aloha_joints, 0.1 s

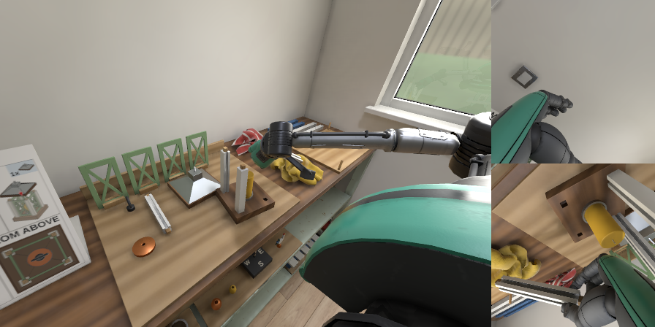R joints 52 102 -55 129 38 -67 -49, 432 -522 189, 41 -90 -16, 44 35 -82, 6, tips 15 33 124, 15 62 125, 6 45 63, -10 42 56, -22 42 51. L joints 34 47 26 113 96 -65 68, 464 295 500, 22 -97 2, -97 -22 -8, 96, tips 15 12 123, 21 -106 124, 4 -106 125, -13 -107 122, -28 -104 102. Torso joints 265. Base. Head -44 30. Camera 111 -63 498, 57 -60 -56, -69 -72 7
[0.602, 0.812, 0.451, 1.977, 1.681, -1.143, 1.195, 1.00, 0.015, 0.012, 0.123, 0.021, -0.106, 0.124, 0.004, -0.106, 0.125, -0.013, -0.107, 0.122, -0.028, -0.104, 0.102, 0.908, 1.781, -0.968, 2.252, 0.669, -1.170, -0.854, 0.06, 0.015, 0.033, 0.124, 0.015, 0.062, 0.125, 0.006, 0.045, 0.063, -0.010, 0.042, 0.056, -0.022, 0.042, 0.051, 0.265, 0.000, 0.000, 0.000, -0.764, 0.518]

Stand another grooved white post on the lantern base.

[0.601, 0.812, 0.451, 1.976, 1.681, -1.143, 1.195, 1.00, 0.015, 0.012, 0.123, 0.021, -0.106, 0.124, 0.004, -0.106, 0.125, -0.013, -0.107, 0.122, -0.028, -0.104, 0.102, 0.943, 1.695, -0.931, 2.211, 0.681, -1.280, -0.658, 0.00, 0.019, 0.062, 0.111, 0.021, 0.032, 0.111, 0.006, 0.044, 0.063, -0.011, 0.042, 0.056, -0.021, 0.041, 0.051, 0.265, 0.000, 0.000, 0.000, -0.762, 0.519]
